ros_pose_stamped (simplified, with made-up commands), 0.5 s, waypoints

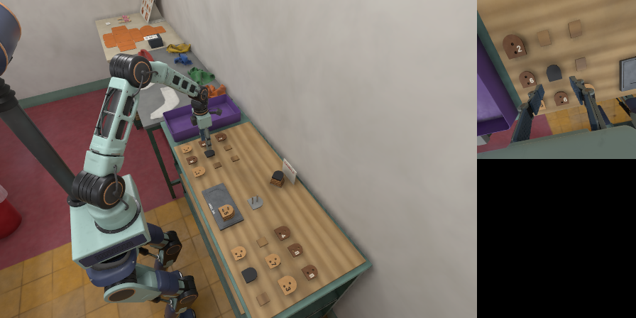R 460 320 116, -1 -1 -100, 0 -100 1, 65. Base. Camera 216 -612 995, 28 62 -73, 90 -44 -3
pose: {position: {x: 0.4602, y: 0.3201, z: 0.1160}, orientation: {x: 1.000, y: 0.002, z: -0.003, w: 0.003}}
gripper: {position: 0.0648}
base: {forward: 0.0000, left: 0.0000, turn_left: 0.000}

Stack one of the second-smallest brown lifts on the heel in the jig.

pose: {position: {x: 0.4747, y: 0.4101, z: 0.0800}, orientation: {x: 1.000, y: -0.003, z: -0.001, w: -0.002}}
base: {forward: 0.0001, left: 0.0000, turn_left: 0.000}
